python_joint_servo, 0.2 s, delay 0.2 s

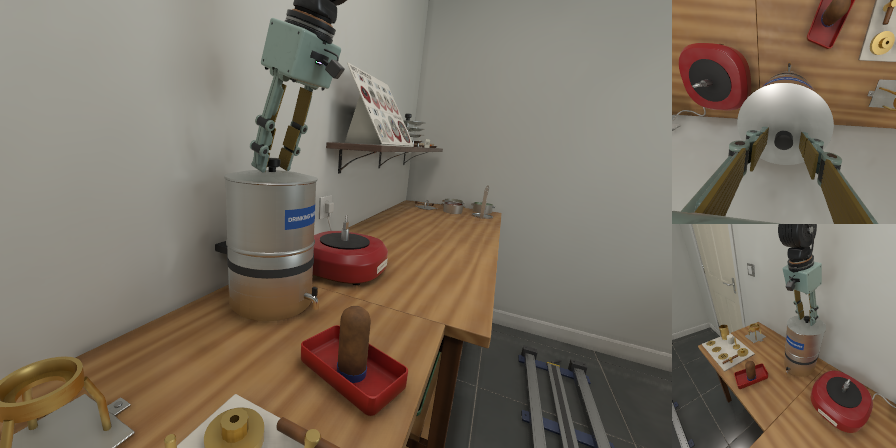R joints 5 30 109 0 21 1, 845 -67 333, 34 -3 -94, 8 100 0, 62. Torso joints 164. Camera 414 471 372, 44 -86 -25, -88 -47 6
arm.servo_j([0.080, 0.515, 1.908, -0.008, 0.369, 0.010])
arm.gripper.move(0.062)
torso.move(0.164)

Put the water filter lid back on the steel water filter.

arm.servo_j([0.081, 0.503, 1.907, -0.007, 0.382, 0.009])
